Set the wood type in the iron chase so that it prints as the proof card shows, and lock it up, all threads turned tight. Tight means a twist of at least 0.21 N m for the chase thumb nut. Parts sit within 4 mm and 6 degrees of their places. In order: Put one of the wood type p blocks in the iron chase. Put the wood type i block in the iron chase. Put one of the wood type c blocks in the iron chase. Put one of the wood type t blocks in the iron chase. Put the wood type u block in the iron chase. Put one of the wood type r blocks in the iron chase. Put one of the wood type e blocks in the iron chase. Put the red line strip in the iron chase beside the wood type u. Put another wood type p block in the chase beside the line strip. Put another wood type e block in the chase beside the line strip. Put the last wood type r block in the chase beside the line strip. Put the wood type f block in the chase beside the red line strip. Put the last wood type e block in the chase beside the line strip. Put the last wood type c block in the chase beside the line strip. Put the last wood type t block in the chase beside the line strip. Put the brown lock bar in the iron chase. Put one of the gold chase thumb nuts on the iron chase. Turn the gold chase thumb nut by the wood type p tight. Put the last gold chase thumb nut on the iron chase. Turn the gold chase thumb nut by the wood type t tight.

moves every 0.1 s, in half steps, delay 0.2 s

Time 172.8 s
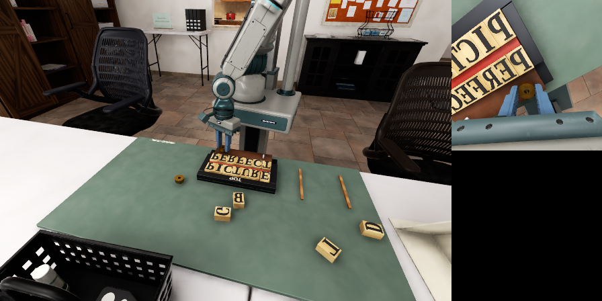C534 R497609404500600500423500564029e541475411

hold
R500492500
R500480500
R498468497500492500500
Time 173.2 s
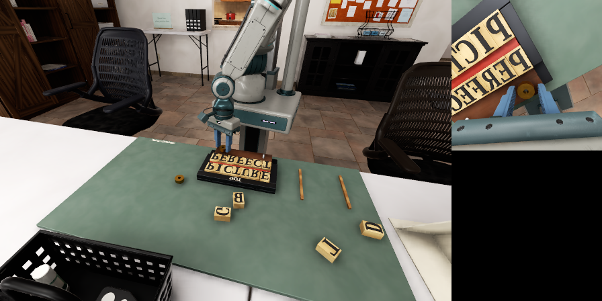C534 R497609404500600500424500565039e541475411

R493466493500476500500
R483472482500450500507
R474482472500424500500
R467490467500406500500
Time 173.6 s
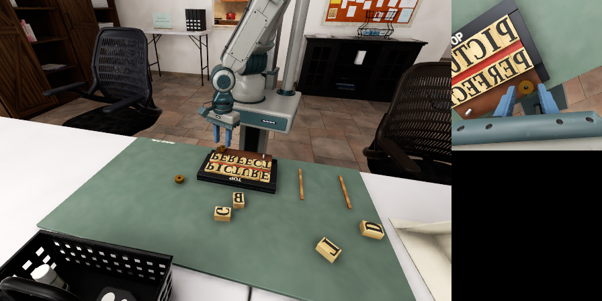C534 R496603403500600500417500556039e542471416

R465492466500400500500
R465494466500398500500
R465496466500398500500
R465498466500398500500
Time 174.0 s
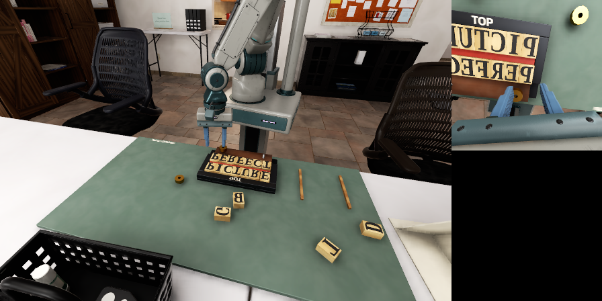C534 R489601396500600500401500484046e533469417

R465500466500400500500
R466502465500400500500
R466502465500400500500
R466502465500398500500
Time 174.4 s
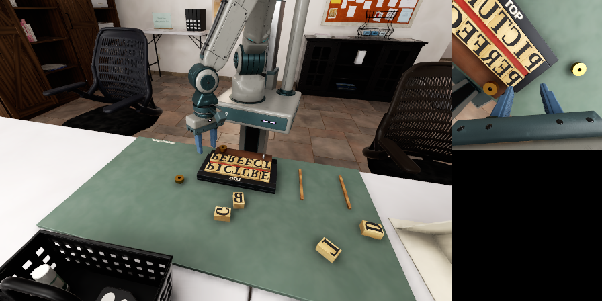C534 R482601389500600500430500429046e525469416

R465504466500398500500e457510491
R465508466500398500500
R465508466500400500500
R465508466500400500500
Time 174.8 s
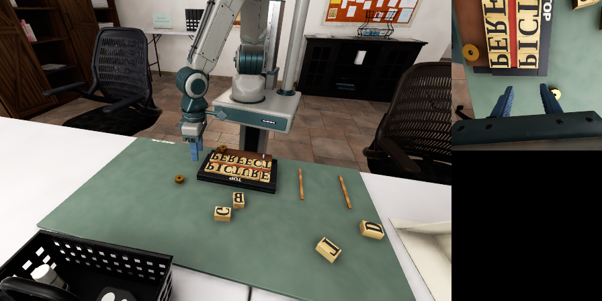C534 R475602381500600500504500400046e514471413

R466510465500400500500
R466512465500398500500
R465514466500398500500
R468516471500412500500
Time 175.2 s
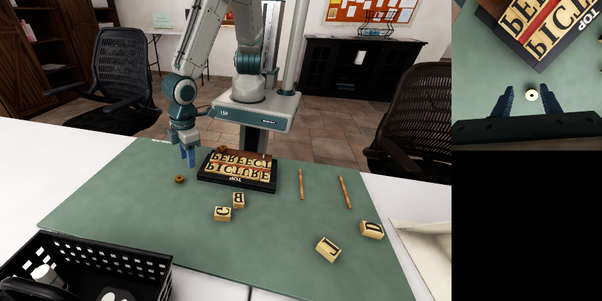C534 R468603374500600500562500421046e506474412

R477518477500436500500
R488516486500462500500
R497508495500484500500
R499502498
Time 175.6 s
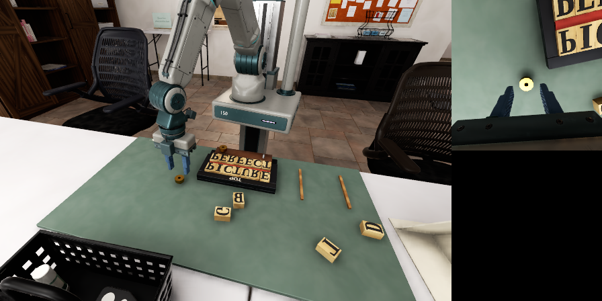C534 R463607369500600500595500468046e495478411

hold
hold
R498522501500510500500
R499540503500520500500
R500542500500516500500
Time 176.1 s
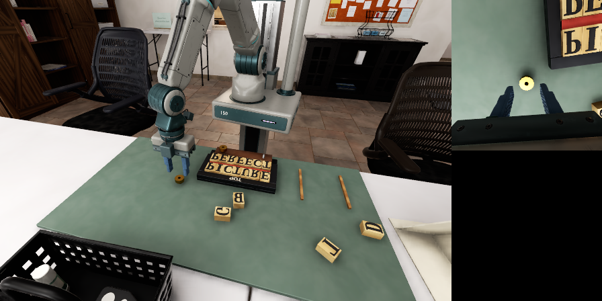C534 R462607368500600500595500469046e495480410

R500528500
R500512500
R501506502500500500460
R500500500500500500460
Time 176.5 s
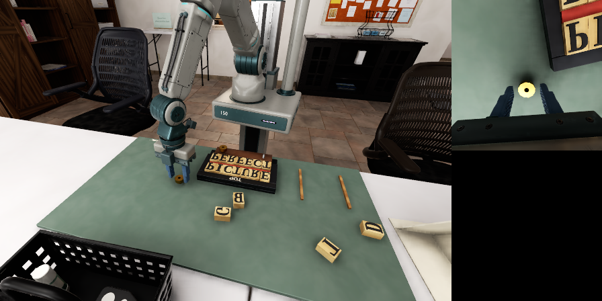C534 R462614368500600500592500461046e493483407

R500500500500500500460
hold
R501498502
R500488500
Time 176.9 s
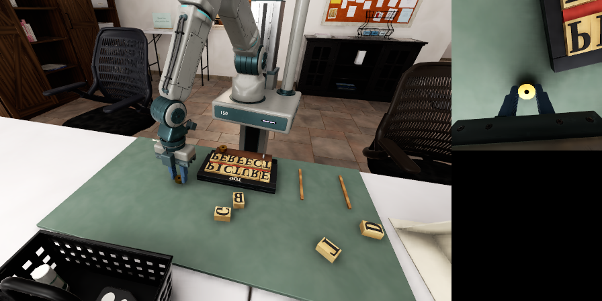C534 R462615368500600500592500461029e493484407

R501472502500498500500
R511440505500484500500
R526418509500464500500
R545432516500434500500
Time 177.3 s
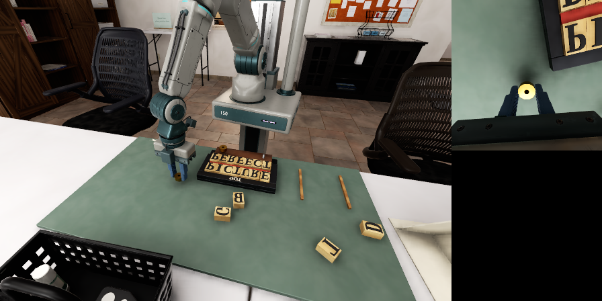C534 R463612369500600500593500462029e494482408

R561464521500410500500
R570484525502396499500
R572488523502394499500
R570490525500394500500
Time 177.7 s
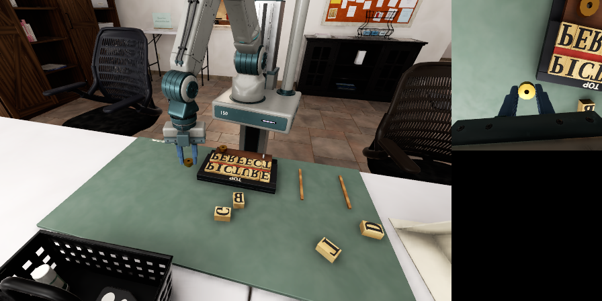C534 R474600373500600500598500522029e498470420

R570490525500396500500e512478528
R571490526500396500500e513480525
R571492526502394499500e511484524
R570496525502394499500
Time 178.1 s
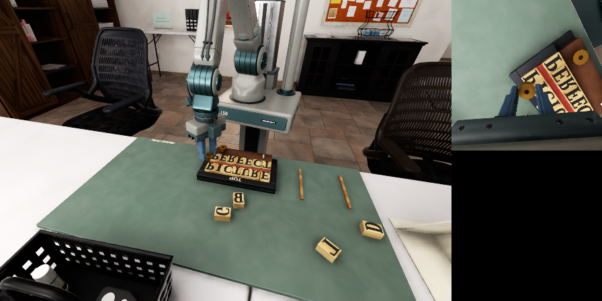C534 R487598378500600500564501577029e500466424

R570496525502394499500
R570496525500396500500
R570498525499396498500
R570500525499394498500
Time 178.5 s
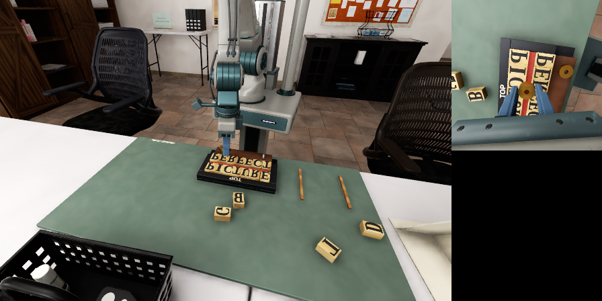C534 R503597384500600500484500599029e502463430

R570502525502394499500
R571504526500396500500
R571504526500396500500
R571506526500394500500
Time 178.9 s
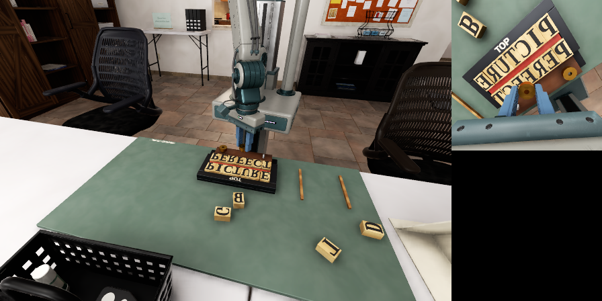C534 R518597389500600500421500561029e503462431

R569508523502398499500
R554512519502420499500
R537514511500448500500
R519510506500474500500
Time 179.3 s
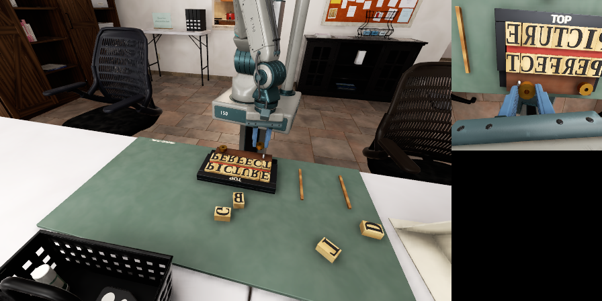C534 R531598394500600500400500496029e505463428

R507504503
hold
hold
R500518500
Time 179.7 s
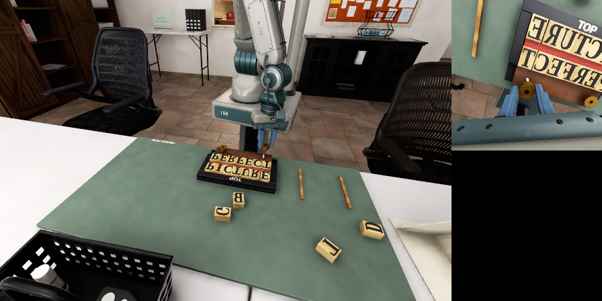C534 R534600395500600500401500484029e506464426

R500534500
R498530501
R497514499499500498500
R498508501
